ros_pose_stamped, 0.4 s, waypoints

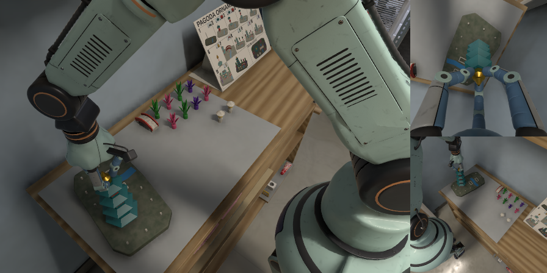R 464 240 986, 1 0 -100, 19 98 0, 18, tips 0 -17 146, 15 7 146, -14 9 146. Base. Camera 73 374 1516, 40 -52 -75, -79 -61 0
pose: {position: {x: 0.4641, y: 0.2402, z: 0.9856}, orientation: {x: 0.095, y: 0.995, z: 0.002, w: 0.003}}
gripper: {position: 0.0178}
thumb: {thumb_x: 0.0000, thumb_y: -0.0170, thumb_z: 0.1459}
index: {index_x: 0.0150, index_y: 0.0074, index_z: 0.1461}
middle: {middle_x: -0.0143, middle_y: 0.0093, middle_z: 0.1464}
base: {forward: 0.0000, left: 0.0000, turn_left: 0.000}

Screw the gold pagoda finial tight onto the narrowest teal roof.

pose: {position: {x: 0.4647, y: 0.2397, z: 0.9866}, orientation: {x: 0.355, y: 0.935, z: 0.003, w: 0.002}}
gripper: {position: 0.0025}
thumb: {thumb_x: 0.0000, thumb_y: -0.0036, thumb_z: 0.1396}
index: {index_x: -0.0051, index_y: 0.0014, index_z: 0.1350}
middle: {middle_x: 0.0026, middle_y: -0.0048, middle_z: 0.1343}
base: {forward: -0.0001, left: 0.0000, turn_left: 0.000}
